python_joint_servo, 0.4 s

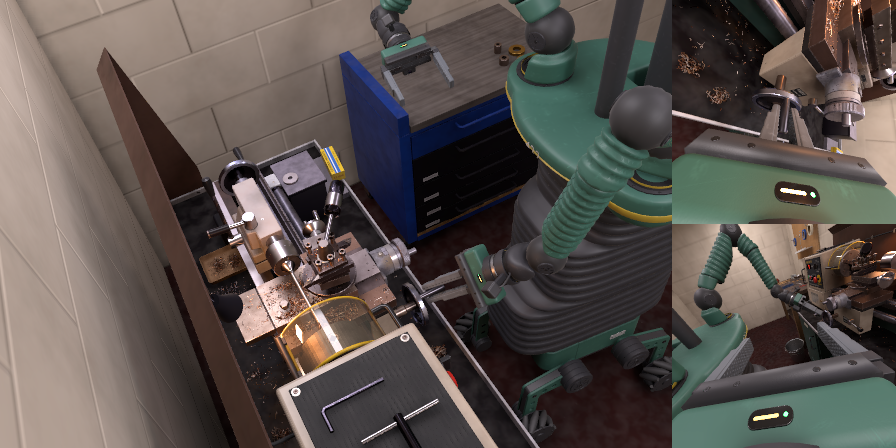R joints 65 38 27 113 41 90 38, 364 -216 1141, 4 98 -19, 99 -6 -8, 110. L joints 37 43 19 128 122 38 55, 545 185 963, 68 -44 -59, 6 -76 64, 17. Torso joints 703. Base. Camera 853 905 2068, -13 -66 -74, -93 34 -14
right.servo_j([1.141, 0.672, 0.472, 1.973, 0.714, 1.578, 0.670])
right.gripper.move(0.110)
left.servo_j([0.638, 0.749, 0.335, 2.238, 2.130, 0.655, 0.959])
left.gripper.move(0.017)
torso.move(0.703)
base.move(0.000, 0.000, 0.000)

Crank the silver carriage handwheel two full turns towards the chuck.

right.servo_j([1.134, 0.673, 0.474, 1.968, 0.718, 1.574, 0.677])
left.servo_j([0.690, 0.859, 0.309, 2.170, 2.064, 0.673, 0.930])
left.gripper.move(0.000)
